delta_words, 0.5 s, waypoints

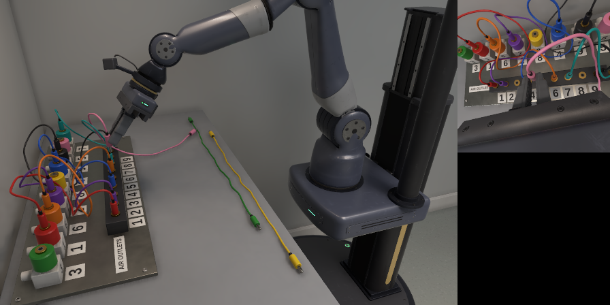R -254 354 720, -54 79 -30, -45 3 89, 11. Base. Camera 498, 0 48 88, 100 0 0

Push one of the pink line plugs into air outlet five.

R left 7 down 61 away 1 ccw 1 tipleft 2 close 11 B500500500
